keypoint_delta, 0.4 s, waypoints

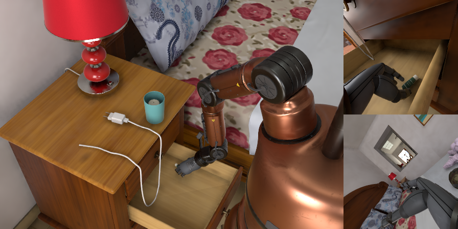R 730 644 1098, -67 -16 73, 73 4 68, 81, tips 13 -10 103, 18 89 104, 3 90 105, -11 90 102. L 35 1331 986, -20 89 41, 84 -6 54, 12, tips 13 -22 104, 13 -57 105, 5 -37 62, -8 -34 55. Camera 1350, 0 72 70, 100 1 0

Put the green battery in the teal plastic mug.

R500500500 L500504500503499503495499498t499502500i500498500m500500500r500500500
